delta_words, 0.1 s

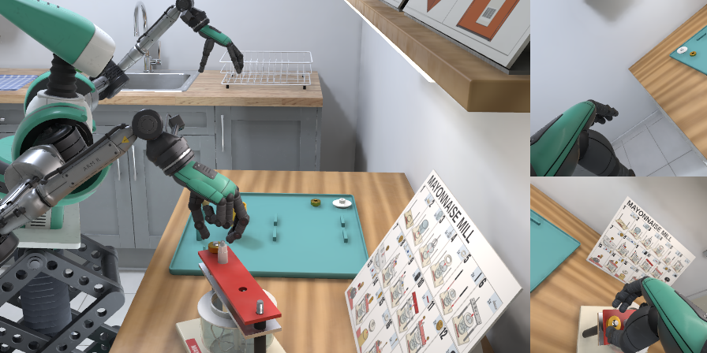R -80 456 954, 1 100 0, 99 -1 -13, 30, tips 16 25 124, 23 70 125, 6 70 125, -10 40 65, -21 39 59. L -139 346 1896, 0 100 1, -100 0 5, 96, tips 15 12 123, 21 -106 124, 4 -106 125, -13 -107 122, -28 -104 102. Base. Camera 640, 0 35 94, 100 0 0

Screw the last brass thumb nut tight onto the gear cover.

R right 9 away 20 ccw 1 open 5t499497500i500502500m500502501r500500501l500500501 L right 1 down 1 B500500500
